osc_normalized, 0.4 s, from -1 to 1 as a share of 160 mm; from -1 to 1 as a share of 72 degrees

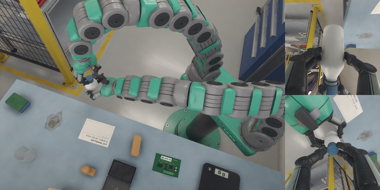R 638 -398 213, 3 -3 -100, 99 10 3, 21, tips 0 -20 145, 12 17 146, -12 18 146. L 637 -396 136, 43 -69 -58, 85 53 0, 51, tips 0 35 145, 12 -33 146, -12 -32 146. Camera 737 59 943, -29 -33 -90, -81 58 6

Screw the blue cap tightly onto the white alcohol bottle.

[0.006, -0.002, -0.002, 0.008, -0.012, -0.551, 0.90, 0.000, 0.000, 0.000, 0.000, 0.000, 0.000, 0.000, 0.000, 0.000, 0.000, 0.000, 0.000, 0.000, 0.000, 0.000, 0.43, 0.000, 0.000, 0.000, 0.000, 0.000, 0.000, 0.000, 0.000, 0.000]
